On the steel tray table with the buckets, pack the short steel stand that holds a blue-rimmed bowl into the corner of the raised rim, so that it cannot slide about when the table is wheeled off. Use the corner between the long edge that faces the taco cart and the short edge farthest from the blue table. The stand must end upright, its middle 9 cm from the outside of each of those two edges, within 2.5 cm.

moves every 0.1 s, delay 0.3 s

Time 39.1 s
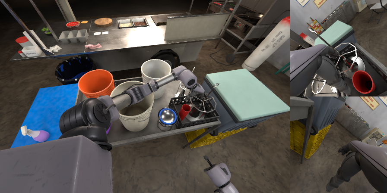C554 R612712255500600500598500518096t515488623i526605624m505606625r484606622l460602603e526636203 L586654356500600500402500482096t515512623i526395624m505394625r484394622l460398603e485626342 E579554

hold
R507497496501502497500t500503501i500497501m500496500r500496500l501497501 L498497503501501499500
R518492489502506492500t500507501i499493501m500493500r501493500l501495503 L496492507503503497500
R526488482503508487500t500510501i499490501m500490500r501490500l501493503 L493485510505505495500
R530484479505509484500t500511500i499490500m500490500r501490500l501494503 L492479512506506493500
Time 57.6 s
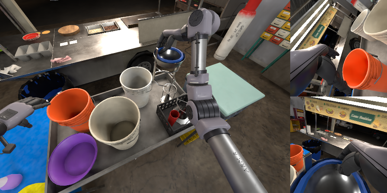C554 R520578378455589494451481585000t515541623i521555625m505554625r489550622l471550610e552589296 L375613307473587542461530413096t515512623i526395624m505394625r484394622l460398603e366593189 E489554

B535437535
B536436536
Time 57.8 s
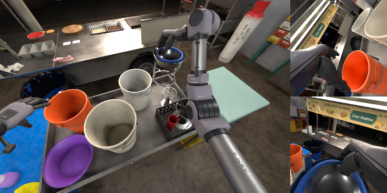C554 R520578378455589494451481585000t515541623i521555625m505554625r489550622l471550610e552589296 L375613307473587542461530413096t515512623i526395624m505394625r484394622l460398603e366593189 E489554

Rt505528486m500489494r501492495 B536436536
B537434537
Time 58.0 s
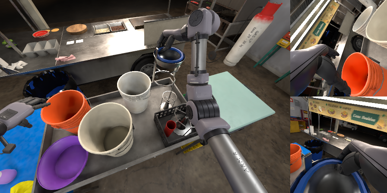C554 R520578378455589494451481585000t515541623i521555625m505554625r489550622l471550610e552589296 L375613307473587542461530413096t515512623i526395624m505394625r484394622l460398603e366593189 E489554

B535436535
B535437535
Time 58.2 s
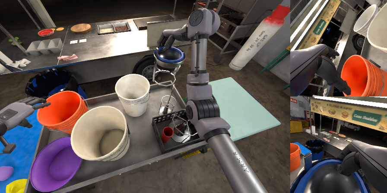C554 R520578377455589494451481585000t515541623i521555625m505554625r489550621l471550610e552589296 L375613307473587542461530413096t515512623i526395624m505394625r484394622l460398603e366593189 E489554

B535437535
B534438534
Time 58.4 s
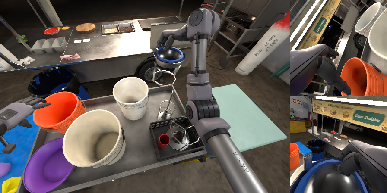C554 R520578378455589494451481585000t515541622i521555625m505554625r489550621l471550610e552589296 L375613307473587542461530413096t515512623i526395624m505394625r484394622l460398603e366594189 E489554

B532441533
B530445531
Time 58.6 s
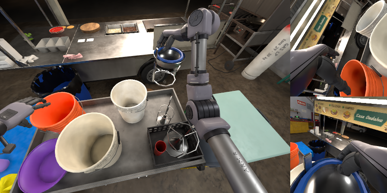C554 R520578378455589494451481585000t515541622i521555625m505554625r489550621l471550610e552589296 L375613307473587542461530413096t515512623i526395624m505394625r484394622l460398603e366593189 E489554

B528450528
B525454525
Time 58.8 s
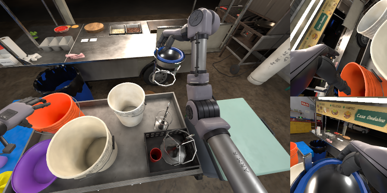C554 R520578378455589494451481585000t515541622i521555625m505554625r489550621l471550610e552589296 L375613307473587542461530413096t515512623i526395624m505394625r484394622l460398603e366593189 E489554

B522458523
B519464520
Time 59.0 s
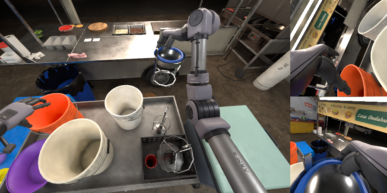C554 R520578378455589494451481585000t515541622i521555625m505554625r489550621l471550610e552589296 L375613307473587542461530413096t515512623i526395624m505394625r484394622l460398603e366593189 E489554

B517469518
B514475514
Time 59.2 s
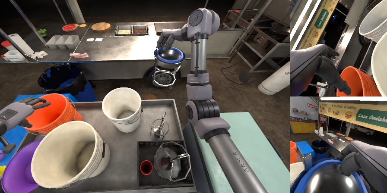C554 R520578378455589494451481585000t515541622i521555625m505554625r489550621l471550610e552589296 L375613307473587542461530413096t515512623i526395624m505394625r484394622l460398603e366594189 E489554

B510481510
B506487506
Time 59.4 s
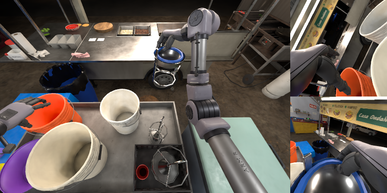C554 R520578378455589494451481585000t515541622i521555625m505554625r489550621l471550610e552589296 L375613307473587542461530413096t515512623i526395624m505394625r484394622l460398603e366594189 E489554

Rt505527487
hold
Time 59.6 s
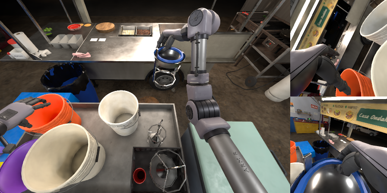C554 R520578378455589494451481585000t515541622i521555625m505554625r489550621l471550610e552589296 L375613307473587542461530413096t515512623i526395624m505394625r484394622l460398603e366594189 E489554

hold
hold
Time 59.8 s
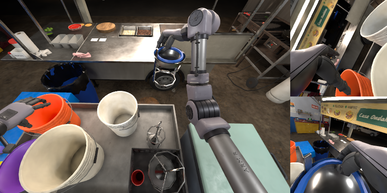C554 R520578378455589494451481585000t515541622i521555625m505554625r489550621l471550610e552589296 L375613307473587542461530413096t515512623i526395624m505394625r484394622l460398603e366594189 E489554

hold
R504511492
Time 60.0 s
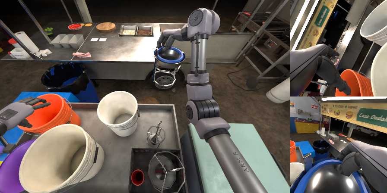C554 R520578378455589494451481585000t515541622i521555625m505554625r489550621l471550610e552589296 L375613307473587542461530413096t515512623i526395624m505394625r484394622l460398603e366594189 E489554

R508524484499501499500
R511537480499502499500
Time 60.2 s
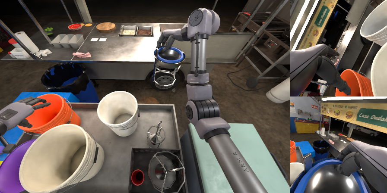C554 R520578378455589494451481585000t515541622i521555625m505554625r489550621l471550610e552589296 L375613307473587542461530413096t515512623i526395624m505394625r484394622l460398603e366594189 E489554

R511541482499502498500
R511548484499502498500
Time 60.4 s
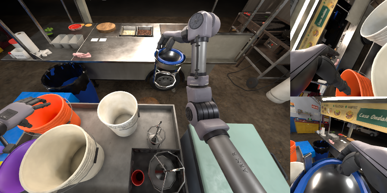C554 R521583374455589494452481585000t515541622i521555625m505554625r489550621l471550610e554596294 L375613307473587542461530413096t515512623i526395624m505394625r484394622l460398603e366594189 E489554

R509551487499503498500
R507554489499503498500
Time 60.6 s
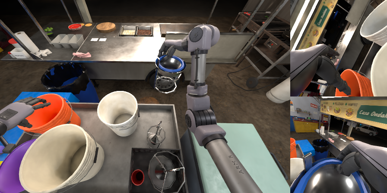C554 R524592370456590495453481586000t515541622i521555625m505554625r489550621l471550610e556606291 L375613307473587542461530413096t515512623i526395624m505394625r484394622l460398603e366594189 E489554

R506554491499502498500
R506555493499502498500
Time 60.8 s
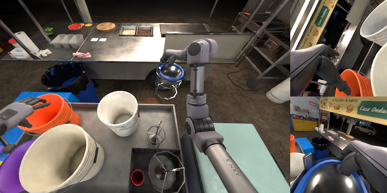C554 R526603367457590496455482587000t515541622i521555625m505554625r489550621l471550610e558615286 L375613307473587542461530413096t515512623i526395624m505394625r484394622l460398603e366594189 E489554

R505555495499502498500
R503555497
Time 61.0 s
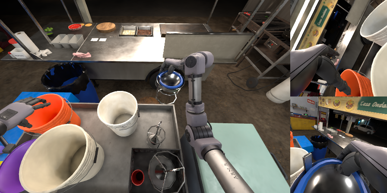C554 R527614366458590497456482588000t515541622i521555625m505554625r489550621l471550610e559623281 L375613307473587542461530413096t515512623i526395624m505394625r484394622l460398603e366594189 E489554

R502556498500501499500
R501555499500501499500
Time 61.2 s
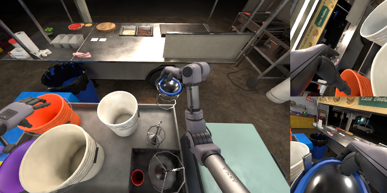C554 R528626364458591498457483589000t515541622i521555625m505554625r489550621l471550610e560629276 L375613307473587542461530413096t515512623i526395624m505394625r484394622l460398603e366594189 E489554

R501555499
R500556500
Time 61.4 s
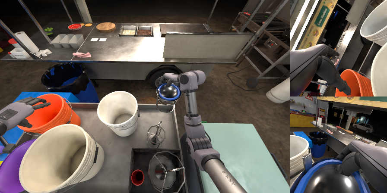C554 R528638364459591498458483589000t515541622i521555625m505554625r489550621l471550610e560634271 L375613307473587542461530413096t515512623i526395624m505394625r484394622l460398603e366594189 E489554

R500554500
R500553501t505527488i498479490m500488493
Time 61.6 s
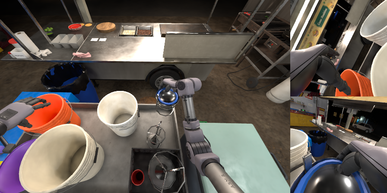C554 R528647364459591498458483589000t515541622i521555625m505554625r489550621l471550610e560635269 L375613307473587542461530413096t515512623i526395624m505394625r484394622l460398603e366594189 E489554

R502549501
R505540504
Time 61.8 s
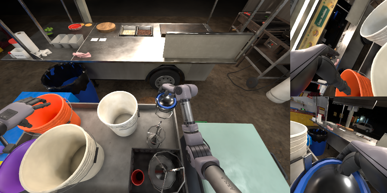C554 R528662364459591498458483589000t515541622i521555625m505554625r489550621l471550610e560639265 L375613307473587542461530413096t515512623i526395624m505394625r484394622l460398603e366594189 E489554

R509532507
R510525509
